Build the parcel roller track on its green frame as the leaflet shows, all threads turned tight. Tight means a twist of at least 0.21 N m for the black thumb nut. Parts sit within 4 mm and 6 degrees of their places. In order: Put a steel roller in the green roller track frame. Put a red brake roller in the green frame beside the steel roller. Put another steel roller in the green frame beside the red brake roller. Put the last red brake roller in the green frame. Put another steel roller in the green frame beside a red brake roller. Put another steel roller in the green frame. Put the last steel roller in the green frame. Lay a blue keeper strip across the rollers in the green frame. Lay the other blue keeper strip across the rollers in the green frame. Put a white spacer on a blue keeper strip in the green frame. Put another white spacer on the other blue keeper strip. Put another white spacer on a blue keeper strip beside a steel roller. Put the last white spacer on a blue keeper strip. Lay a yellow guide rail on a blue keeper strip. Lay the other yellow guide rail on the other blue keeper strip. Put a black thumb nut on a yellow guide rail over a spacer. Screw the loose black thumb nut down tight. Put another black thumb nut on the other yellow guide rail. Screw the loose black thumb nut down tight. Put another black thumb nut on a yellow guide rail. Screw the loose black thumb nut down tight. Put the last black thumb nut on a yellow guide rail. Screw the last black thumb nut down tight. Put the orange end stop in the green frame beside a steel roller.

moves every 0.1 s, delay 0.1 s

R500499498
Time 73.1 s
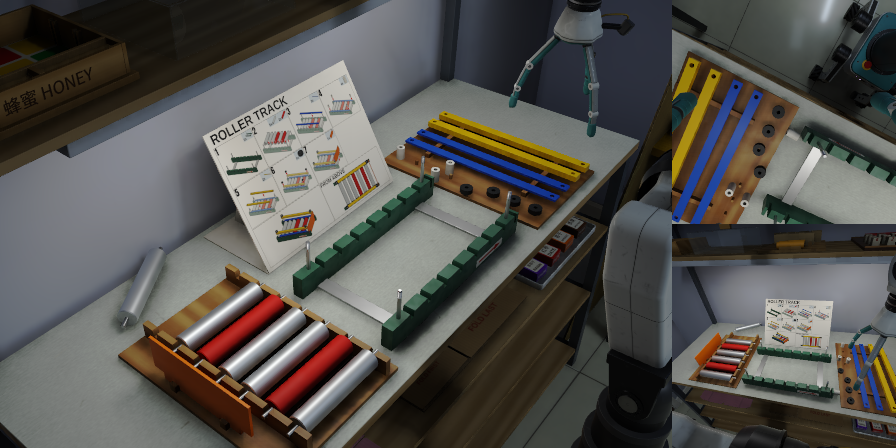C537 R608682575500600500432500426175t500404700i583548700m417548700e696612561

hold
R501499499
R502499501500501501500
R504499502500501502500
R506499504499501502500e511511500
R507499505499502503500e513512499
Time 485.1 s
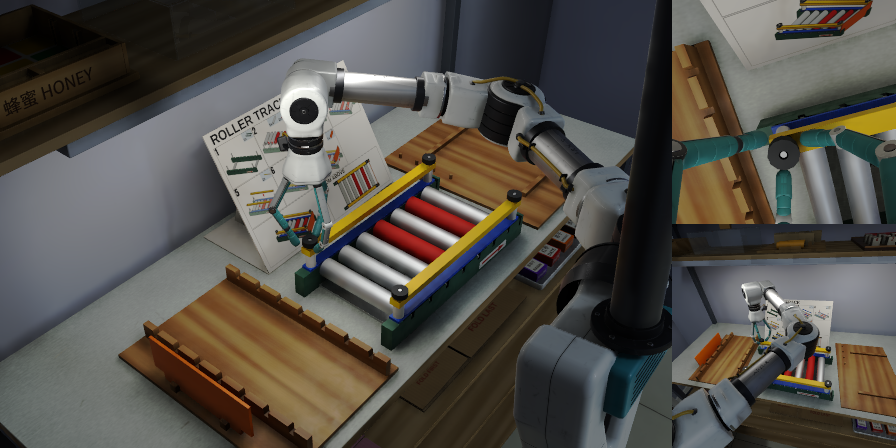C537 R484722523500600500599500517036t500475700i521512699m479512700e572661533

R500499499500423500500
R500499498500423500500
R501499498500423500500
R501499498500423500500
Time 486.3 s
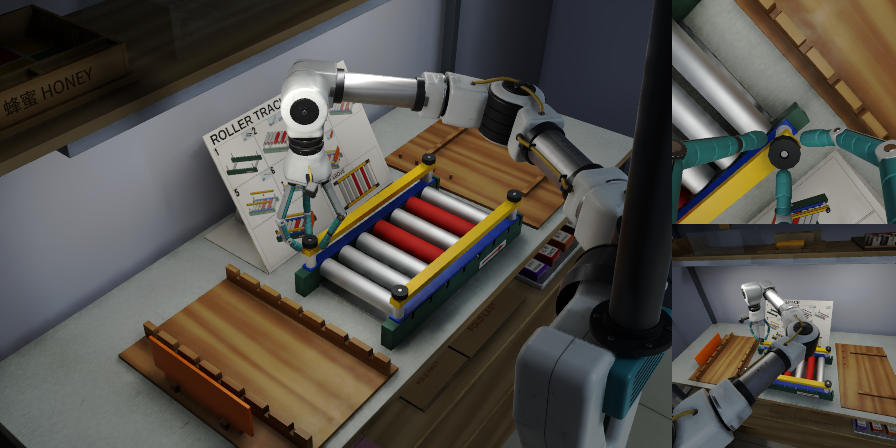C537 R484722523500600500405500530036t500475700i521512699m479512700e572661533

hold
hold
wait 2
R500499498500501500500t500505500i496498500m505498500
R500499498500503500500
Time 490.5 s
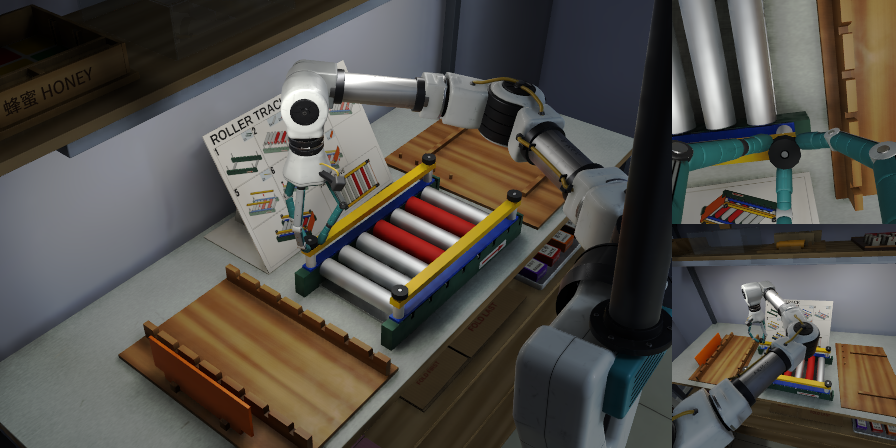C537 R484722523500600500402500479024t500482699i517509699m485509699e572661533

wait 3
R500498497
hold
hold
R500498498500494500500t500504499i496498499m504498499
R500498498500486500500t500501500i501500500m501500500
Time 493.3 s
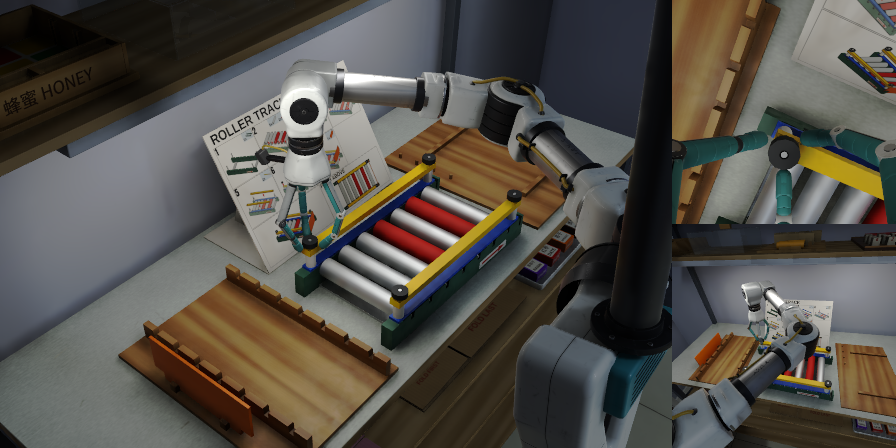C537 R484722523500600500565500576036t500476699i522512699m479512700e572661533

R501499498500425500500
R501499499500425500500
R501499499500425500500
R500499499500429500500
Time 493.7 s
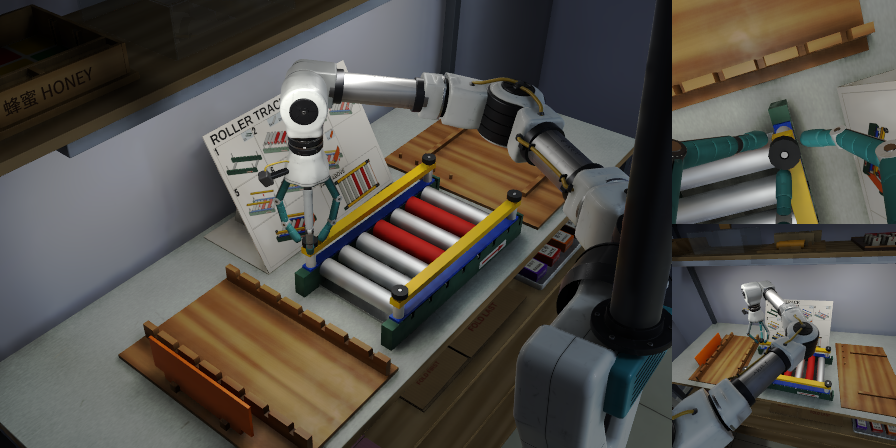C537 R484722523500600500484500599036t500476699i522512699m479512700e572661533

R500499499500449500500
R500498498501472500500
hold
hold
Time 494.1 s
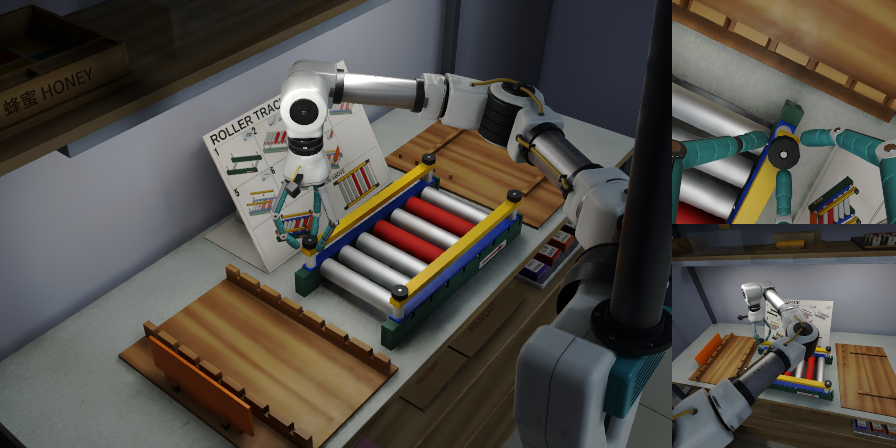C537 R484722523500600500427500569036t500476699i522512699m479512700e572662533

R500499499500500500500
hold
R501499499500501500500t500505500i496498500m505497500
R501499499500503500500
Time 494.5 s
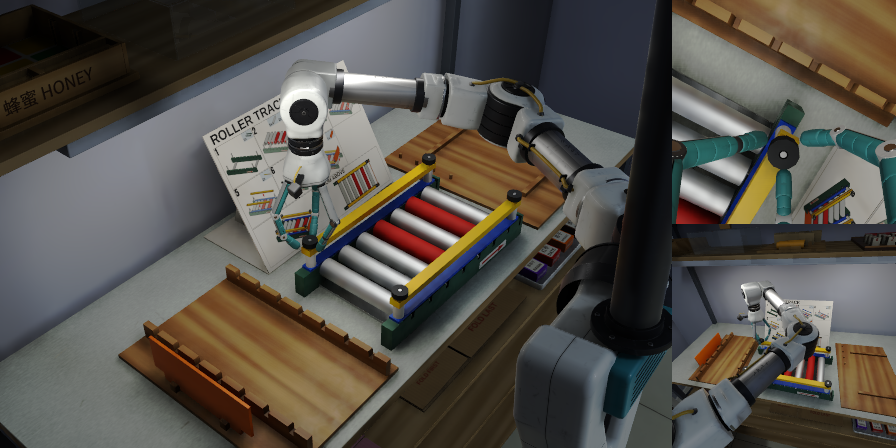C537 R484722523500600500426500567036t500476699i522512699m479512700e572661532

R501499499500505500500t500505500i496498500
R500499499500507500500t500502499m502499499
R500499499500520500500t500505498i493497498m507496497e500498500
R500499499500540500500t500509497i489494496m512493496
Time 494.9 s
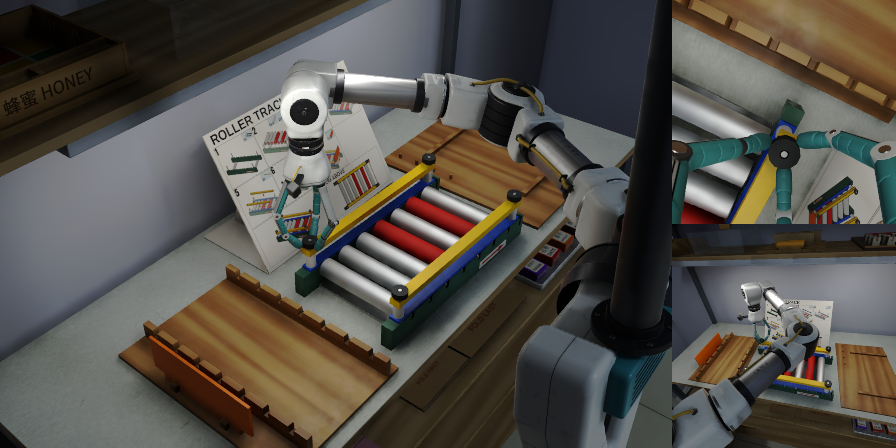C537 R484722523500600500429500570027t500480699i518510699m483510700e572662533

R500499499500559500500m510493496
R500498498500569500500m509493497
R500498498500572500500t500506499i491498498m506495498
R500498498500573500500
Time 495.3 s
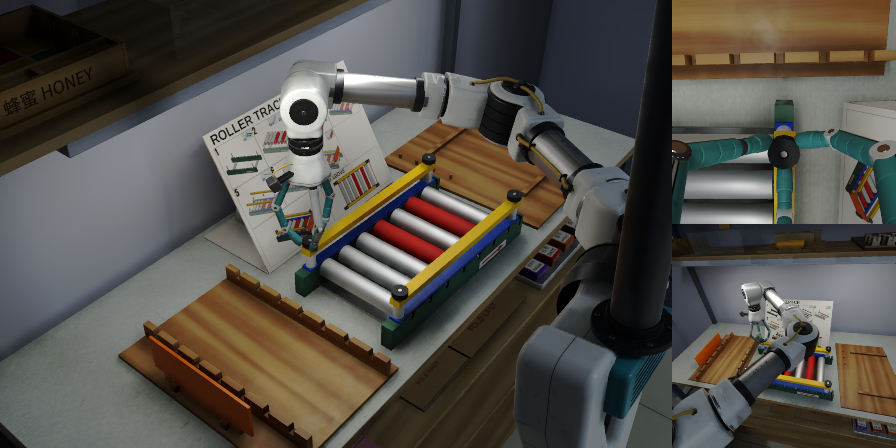C537 R484722523500600500478500597024t500481699i517508699m485509699e572661533

R500499499501573500500m507494497
R500499499501573500500t500506498
R501499499501573500500e502499501
R501499499500574500500
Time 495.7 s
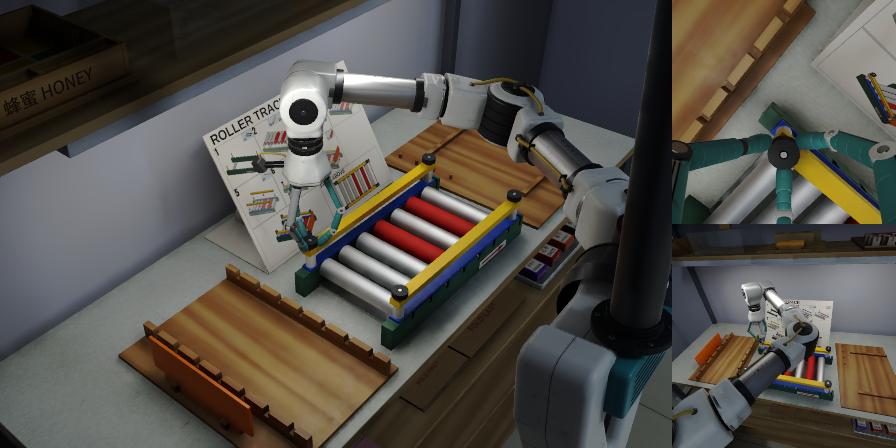C537 R484722523501600500558500581024t500481699i517509699m484509699e572661532

R501499499500574500500
R500498499500574500500
R500498499500573500500
R500499498500573500500
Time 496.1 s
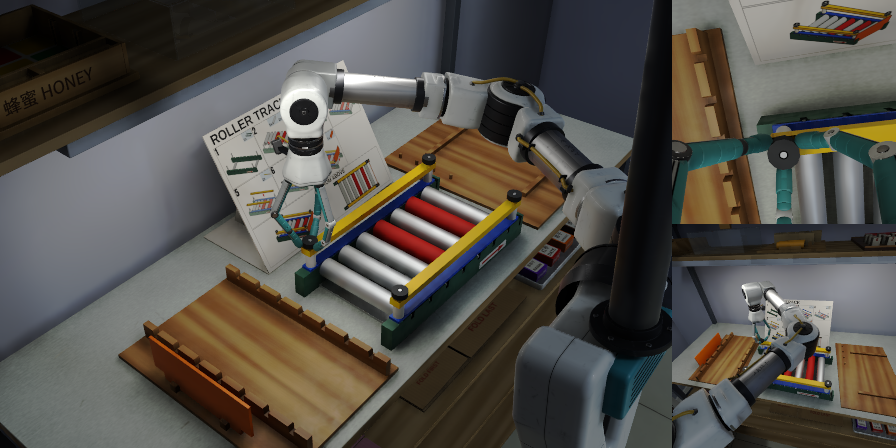C537 R484723523500600499600500510024t500481699i517508699m484509699e572661533

R500499498500561500500i491500497m507492497
R500499498501538500500i489501497m506489497
R500498498501518500500t500507498i488499497m506487497
R500498499t500509497i489496496m506486496
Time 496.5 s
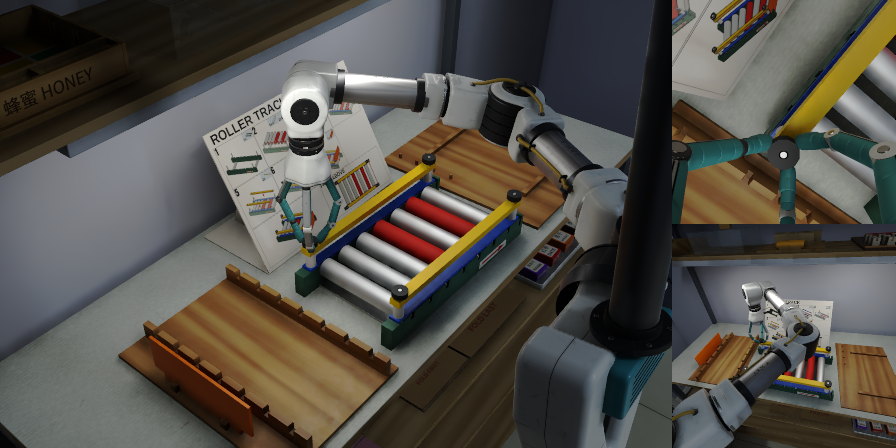C537 R484723523500600499582500443024t500481699i516509699m486512699e572662533

Ri488495496m507485496
R500499499500500500500m506485496
R500498499t500513496i484493494m511481494
R500498499500501500500t500527490i468483485m527472484
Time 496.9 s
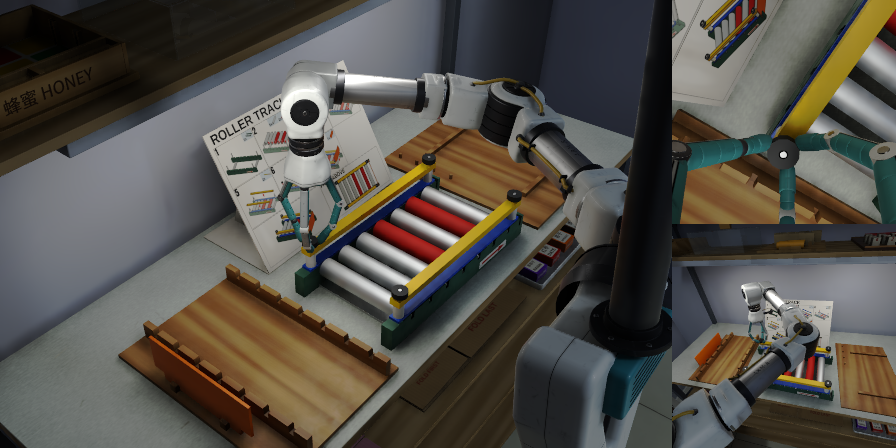C537 R484723523500600500579500439023t500481698i515509698m487511699e572661533

R500497500500503500500t500541481i452474471m543463470
R499497500500507500500t500542480i452473470m545463469
R499497500500511500500i453472470
R500497499500517500500m544462469
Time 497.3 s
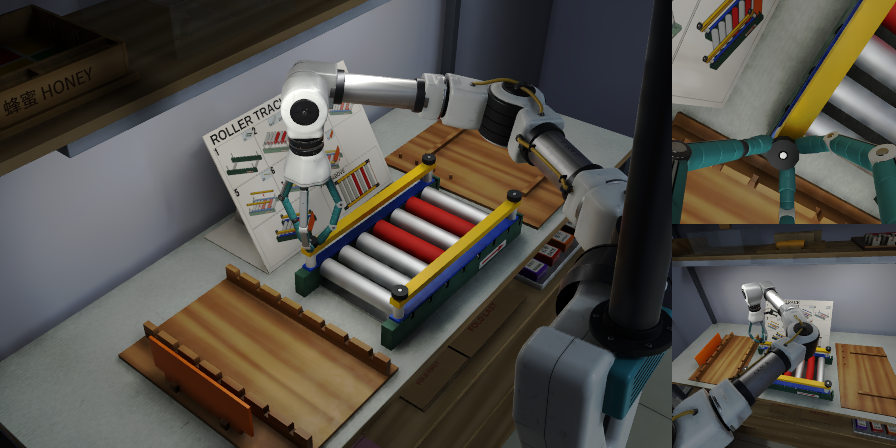C537 R484723523500600499577499436021t500483698i513510698m487511698e572662533

R500497499500521500500
R500497499501524500500
R500497499501525500500t500540481i453472471m542461469e502497500
R500497500501526501500
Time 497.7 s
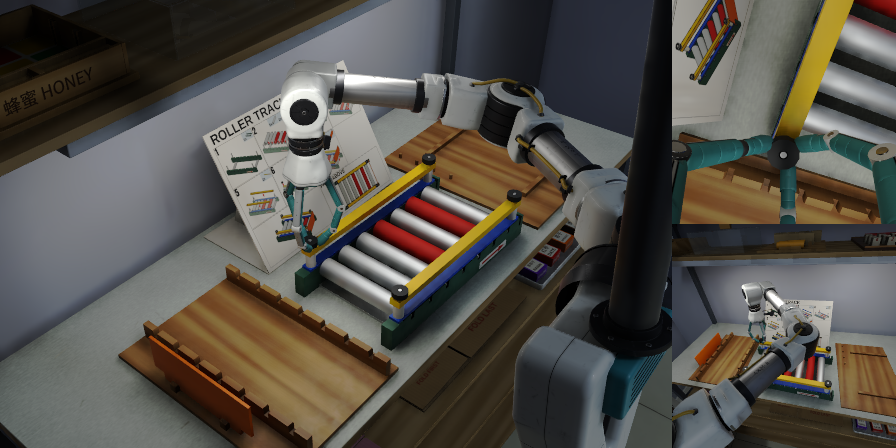C537 R484723523500600499560499420021t500483698i514509698m488512698e572662533

R500497500500526501500
R500497500500526500500i452474471m540459469
R500497500500526500500
R500497500500526500500i451476471m538457469
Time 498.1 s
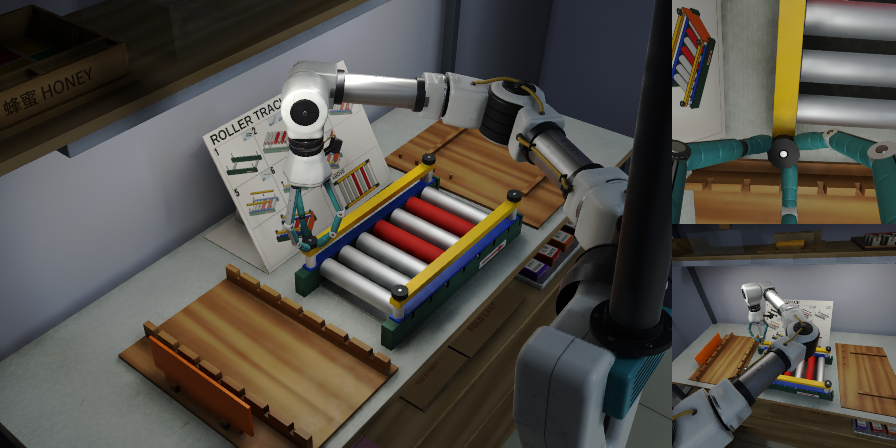C537 R484723523500600499535499406021t500482698i515507698m490512698e572661533

R501497501501525500500
R501497501501521500500i450478471m536456470
R501497501501516500500
R501497501500512500500i450480471m534454469
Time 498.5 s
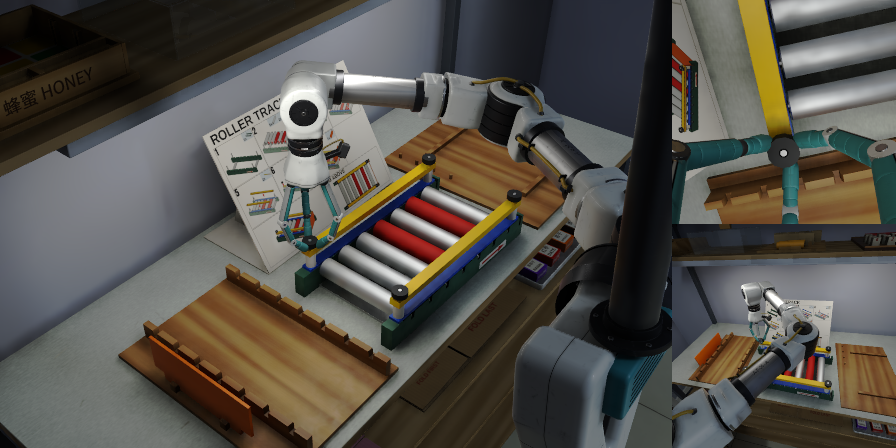C537 R484723523500600500510500401021t500482698i517506698m492512698e572661533

R502497501500510500500
R502497501500510500500t501541481i449481472m533453470
R502497500500510500500t501541481m532452470
R501499499500499500500t501541481i448482472m532451469
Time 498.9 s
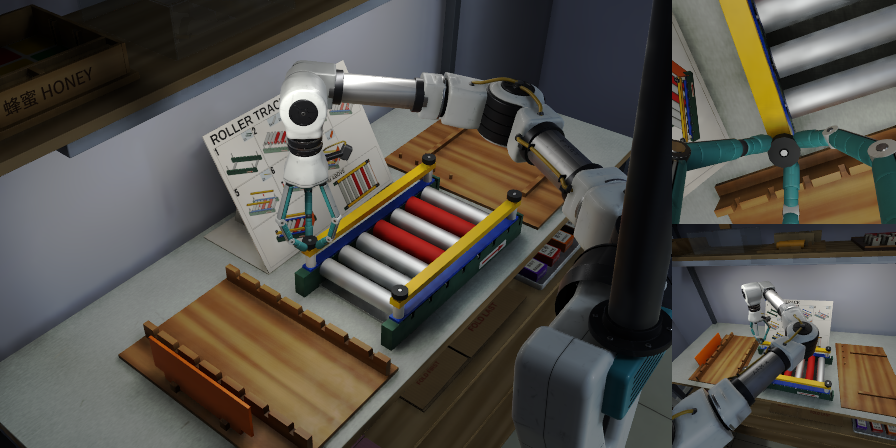C537 R484723523500600500500500400021t500482698i517506698m492513698e572661533

Rt501541481m531450469
hold
hold
hold
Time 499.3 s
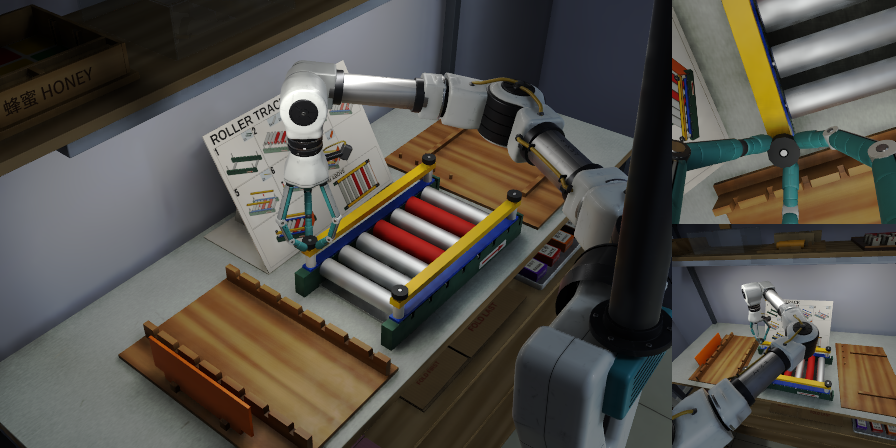C537 R484723523500600499503499400021t500482698i517507698m492512698e572661533

R501498499t501532487i461483481m529462477
Rt500511496i485495495m510488495
Rt500499500i500501500m500501500
Rt500499500i500501500m499500500
Rt500499500i500501500m498500500
Rt500498500i501501500m498499500
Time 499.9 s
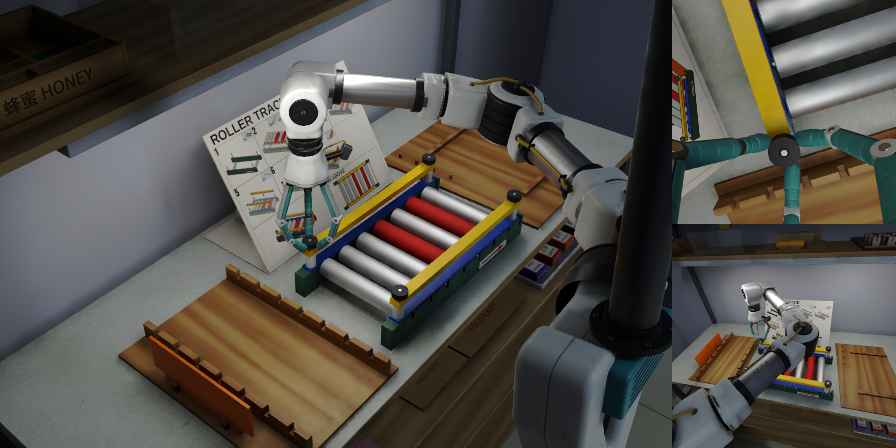C537 R484723523500600499502499400026t500480698i519507699m490515698e572661533

Rt500497500i503502500m497500500
Rt500497500
Rt500499500i501501500m498500499
Rt500502500
R500497498t500501500i500501500m495500500
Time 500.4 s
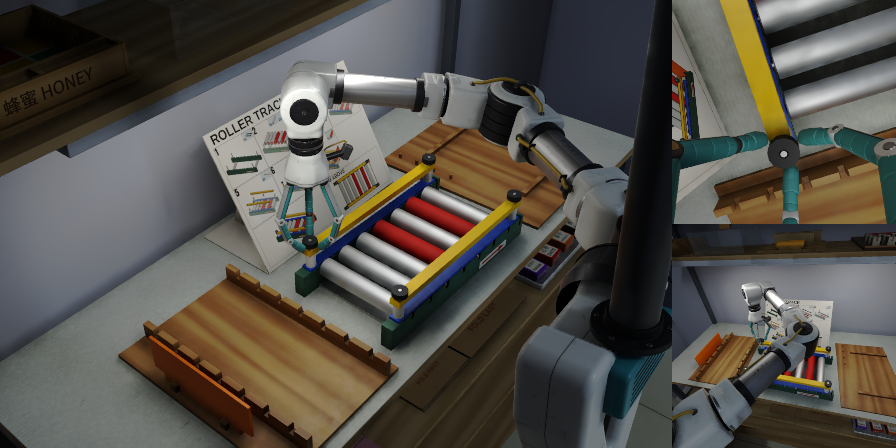C537 R484723523500600499502499400032t500476698i521509699m487515698e572661533

R500490498t500499501i501502501m493499502
R499481497t500497501i501503501m494499502
R497474492500502500500m496499501
R493473486500504500500
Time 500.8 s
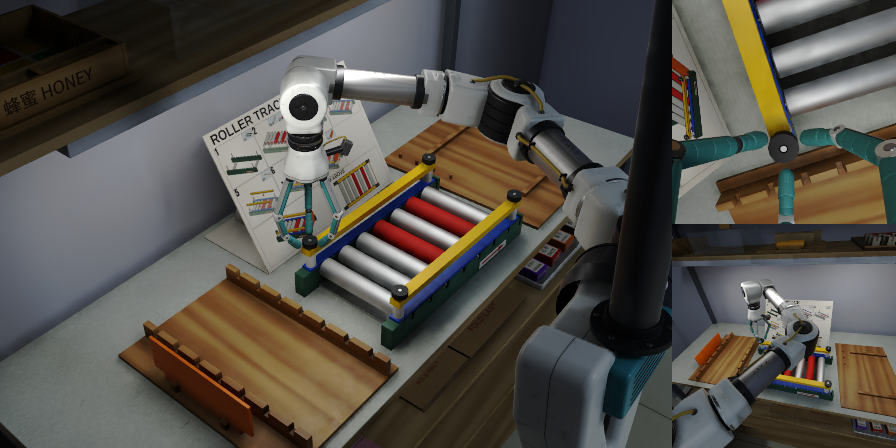C537 R484719523500600499502499400036t500475699i522512699m480514699e572660532

R488481476500506500500m498499500
R482490467501508500500
R476498455501512500500
R470501445500515500500i500501500
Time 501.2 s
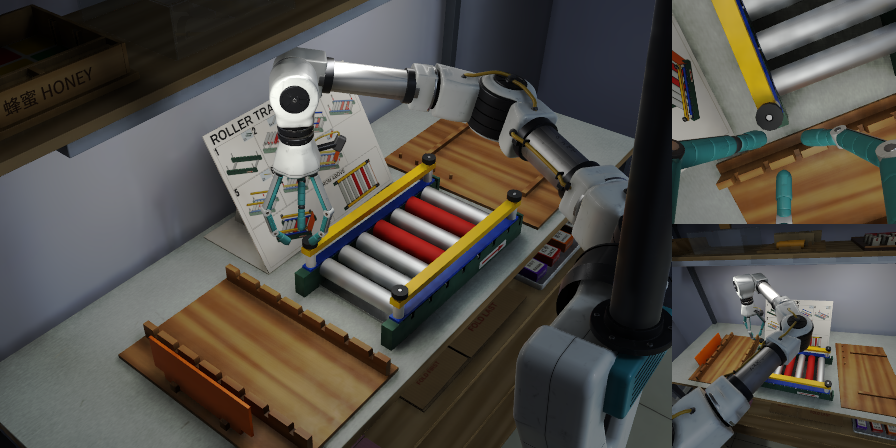C537 R479714515500600500494500400038t500475699i522512700m478513700e567657531

R466503438500517500500
R464504434500518500500
R464504433500518500500
R464504433500518500500
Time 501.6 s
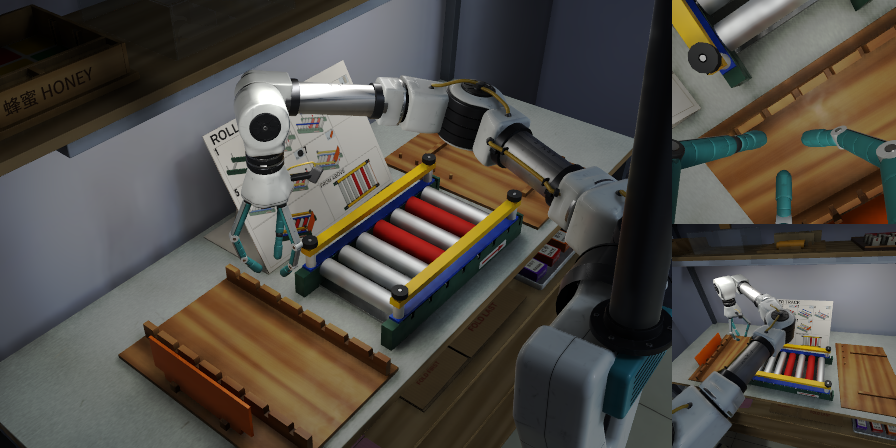C537 R468715495500600500475500403038t500475699i522513700m478513700e553657524

R464504433500518500500
R464505434500518500500
R465505435500518500500
R466504437500517501500
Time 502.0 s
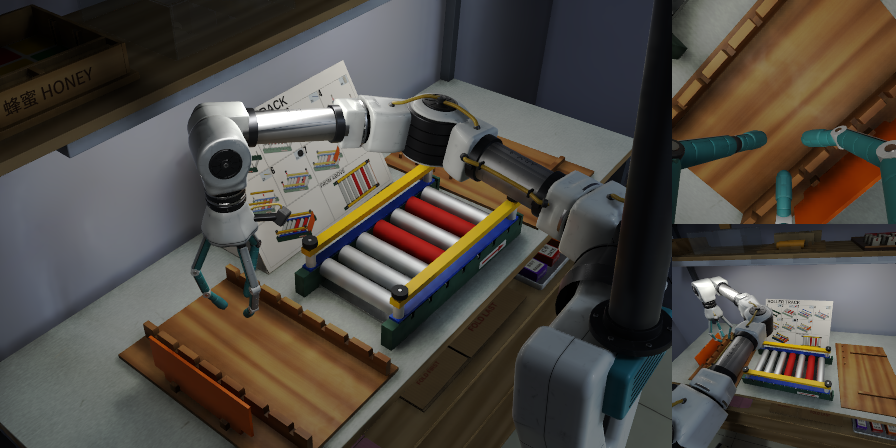C537 R455717473501600500455500411038t500475699i522513700m478513700e537657512

R470503443500516501500
R474502451500513501500
R480503462500510501500
R486505472500507501500
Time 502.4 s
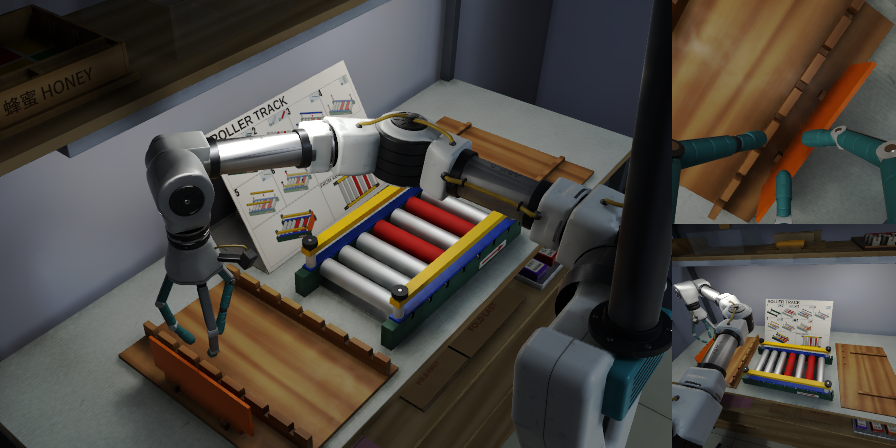C537 R445718455501600500440500420038t500475699i522513700m478513700e524657497

R492509483500505501500
R496512491
R499510497500501500500
hold
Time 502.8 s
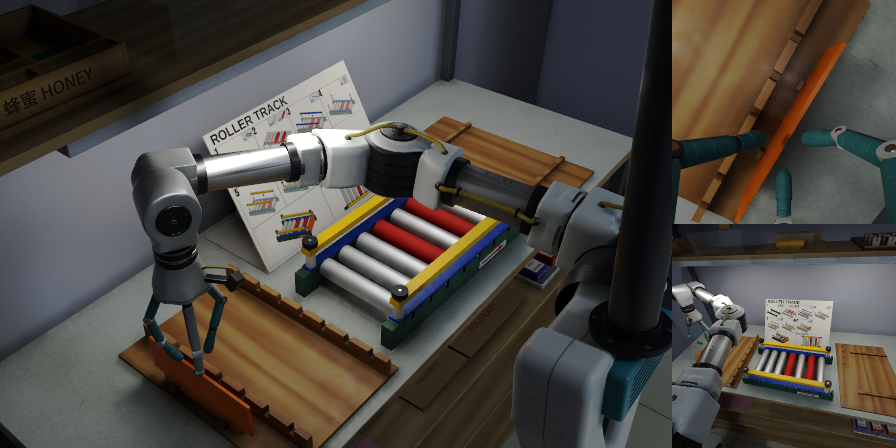C537 R441721450500600500435500424038t500475699i522513700m478513700e520658491

hold
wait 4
R500500499
hold
hold
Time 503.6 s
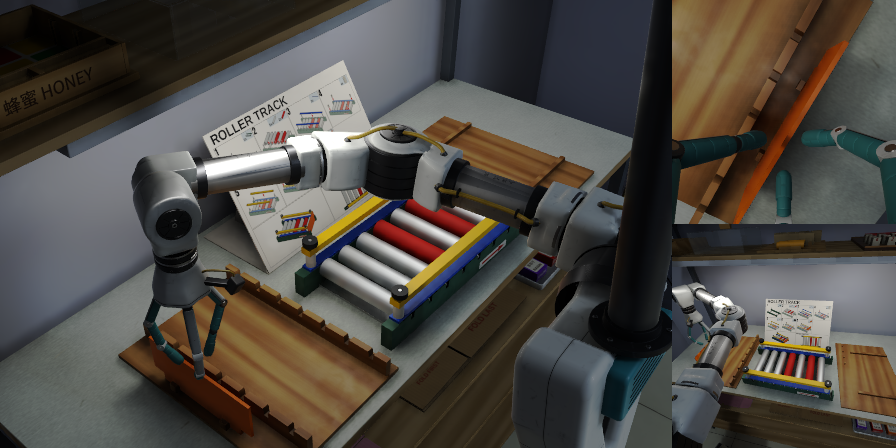C537 R441722450500600500436500424038t500475699i522513700m478513700e520659491

R501508498
R501516498
R501521498
R500519498
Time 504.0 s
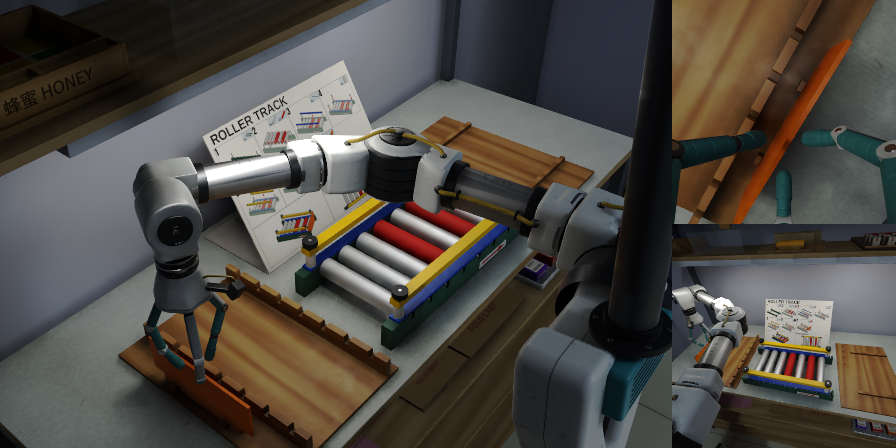C537 R442726450500600500436500424038t500475699i522513700m478513700e520660492

R500512498
hold
hold
hold
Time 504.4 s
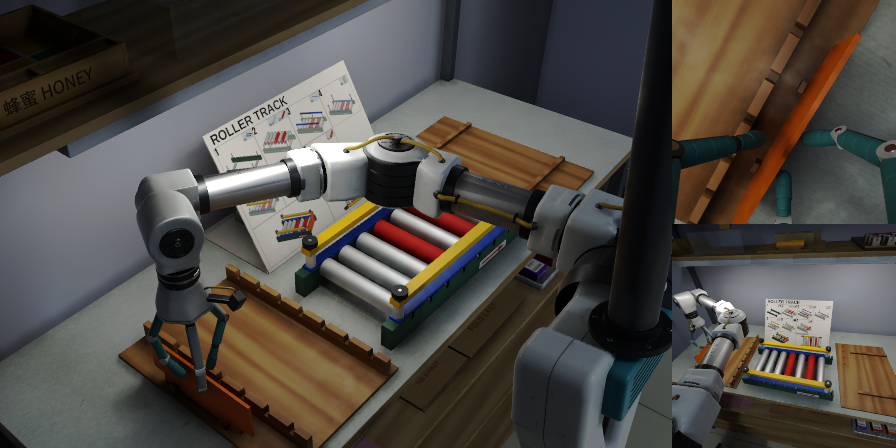C537 R441730449500600500436500424038t500475699i522513700m478513700e520663492

hold
Rt500505501i494496500m506497500
hold
Rt500506500i495497500m506497500
Rt500507499
Rt500507499
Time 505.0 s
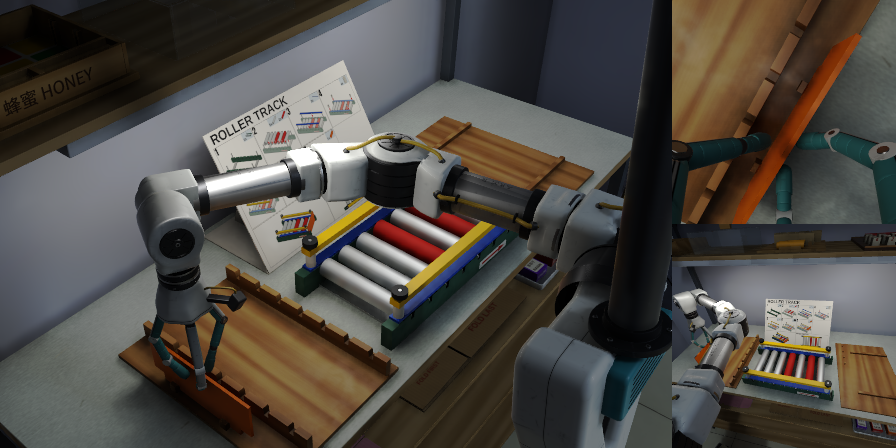C537 R441730449500600500436500424026t500480700i516509700m484510700e520663492

Rt500507499
Rt500507499
Rt500507499
Rt500507499
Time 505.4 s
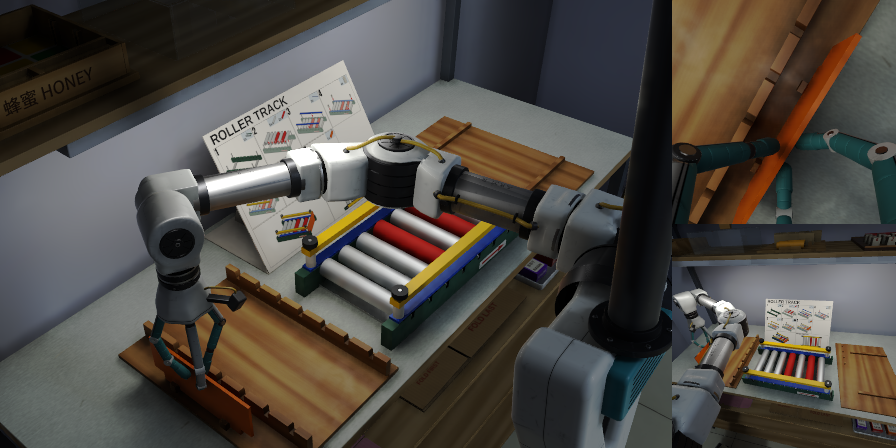C537 R441730449500600500436500424018t500490698i516509699m485509699e520663492

Rt500507499
Rt500507499i499499500m500499500
Rt500508498i499497500m499497500
Rt500509497i499496499m499495499
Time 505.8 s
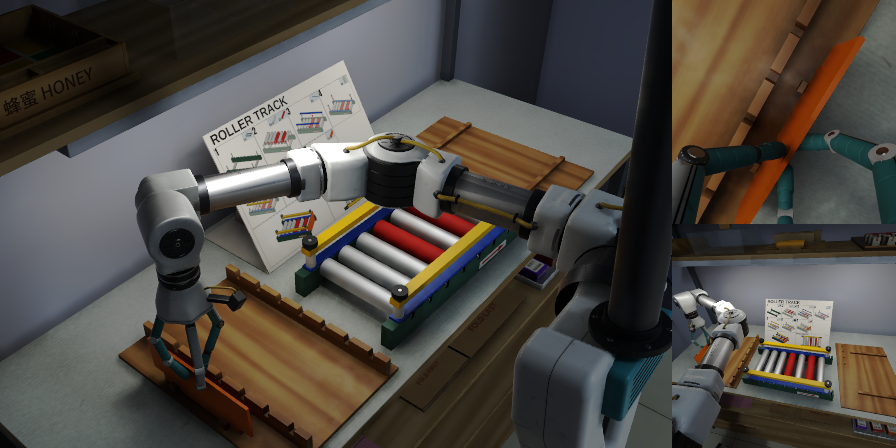C537 R441730450500600500436500424015t500495698i516510700m485510700e520663492

R501500499t500511496i499494499m499493499
Rt500511495i498492498m500492498
Ri498490498m501491498
Rm502490498
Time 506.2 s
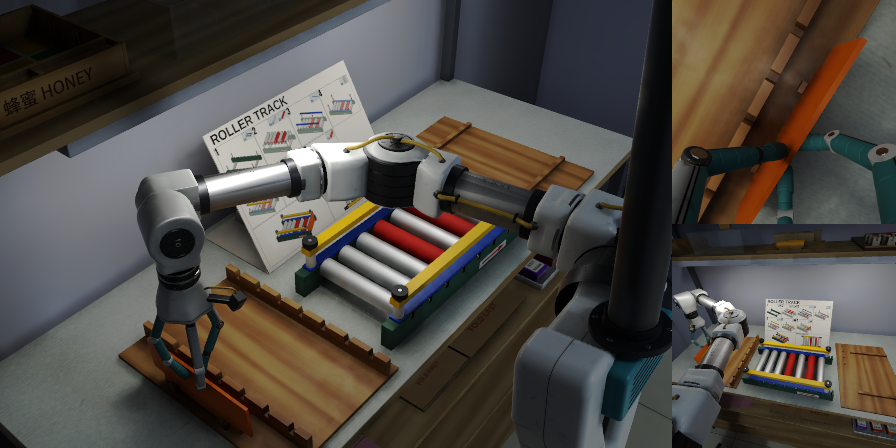C537 R442730450500600500436500424014t500497698i515511700m484511700e520663492

R500499499i497490498
Ri497490498m503490499
hold
hold
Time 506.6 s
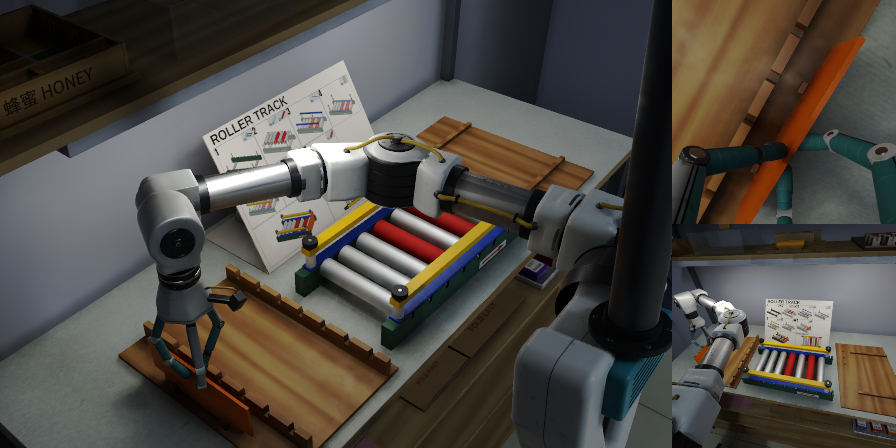C537 R442730450500600500436500424013t500497698i515509700m485510699e520663492

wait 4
R500498499
R500489499
R501479499
R507469500
R515465503
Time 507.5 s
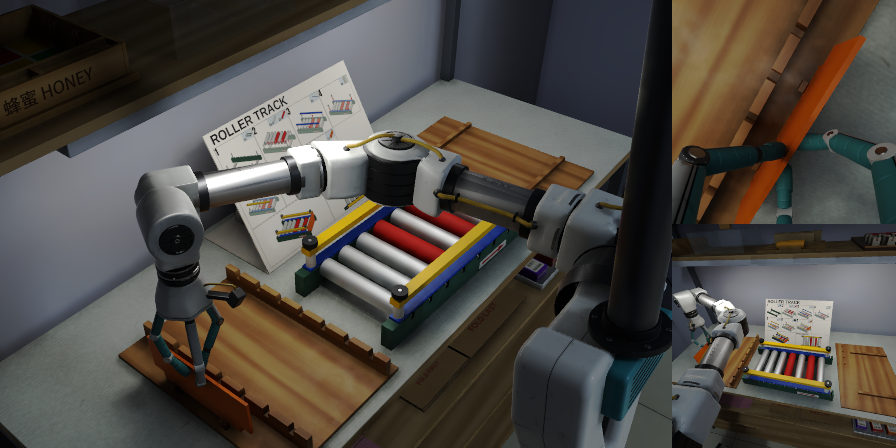C537 R441728450500600500436500424013t500496698i515509700m485509700e520661492

R527470508
R538477512
R552482517500500500500
R563483521
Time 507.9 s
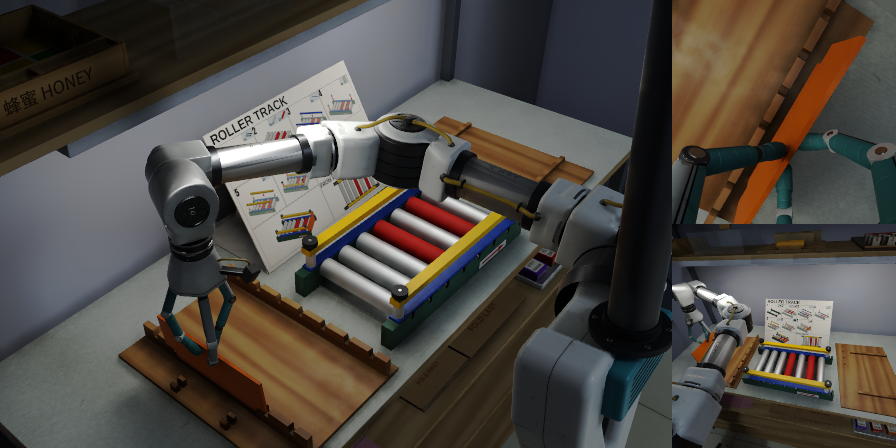C537 R449718452500600500436500424013t500496698i515509700m485509700e525657498

R570483523
R573483525500500500500e553493548
R572482525e558482544
R570481527499500500500e561481540
